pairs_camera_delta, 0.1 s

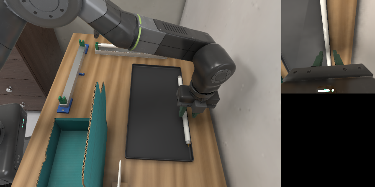R 159 67 614, -7 59 80, 100 6 4, 34. Camera 567, 7 -59 -80

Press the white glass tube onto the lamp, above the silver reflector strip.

position x=+0 y=+2 z=+2
